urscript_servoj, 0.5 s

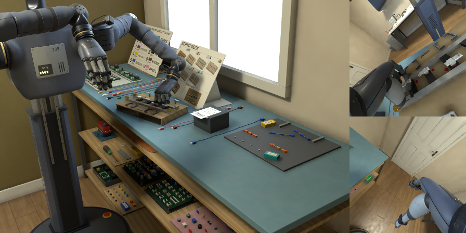R joints 113 8 -86 108 78 -96 99, 435 73 1168, 0 0 -100, 100 0 0, 96, tips 15 -12 123, 21 106 124, 4 106 125, -13 107 122, -28 104 102. L joints 88 137 -126 102 128 -72 -132, 65 494 852, 11 -8 -99, -26 96 -11, 2, tips 18 -34 107, 19 -57 108, 7 -44 65, -10 -42 57, -21 -41 52. Torso joints 726. Base. Camera 1577 -337 1544, -79 47 -40, 53 85 -5
servoj([1.9752, 0.1355, -1.4994, 1.8891, 1.3549, -1.6805, 1.7335]) # right
rq_move(0) # right
set_thumb([0.015, -0.012, 0.123]) # right
set_index([0.021, 0.106, 0.124]) # right
set_middle([0.004, 0.106, 0.125]) # right
set_ring([-0.013, 0.107, 0.122]) # right
set_little([-0.028, 0.104, 0.102]) # right
servoj([1.5273, 2.3948, -2.2022, 1.7735, 2.2386, -1.2491, -2.3112]) # left
rq_move(250) # left
set_thumb([0.018, -0.034, 0.107]) # left
set_index([0.019, -0.057, 0.108]) # left
set_middle([0.007, -0.044, 0.065]) # left
set_ring([-0.010, -0.042, 0.057]) # left
set_little([-0.021, -0.041, 0.052]) # left
set_torso([0.726])
set_base([0.000, 0.000, 0.0000])

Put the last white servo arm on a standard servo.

servoj([1.5351, 2.3905, -2.2171, 1.7688, 2.2351, -1.2399, -2.3095]) # left
rq_move(255) # left
set_thumb([0.018, -0.038, 0.104]) # left
set_index([0.019, -0.053, 0.106]) # left
